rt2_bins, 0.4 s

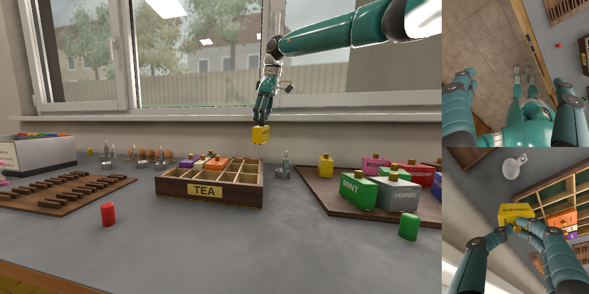R 478 -606 204, 20 -3 -98, -12 99 -5, 3, tips 0 -10 145, 12 9 146, -12 11 147. L 486 145 416, 0 0 -100, 0 -100 0, 126, tips 0 75 145, 12 -74 147, -12 -74 147. Base. Head -46 9. Camera 165 -67 205, 69 -71 -16, -72 -70 0

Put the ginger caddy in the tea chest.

0 151 157 128 125 128 181 255 128 128 128 128 128 128 128 128 128 128 128 128 128 128 128 0 128 128 128 128 128 128 128 128 128 128 128 128 128 128
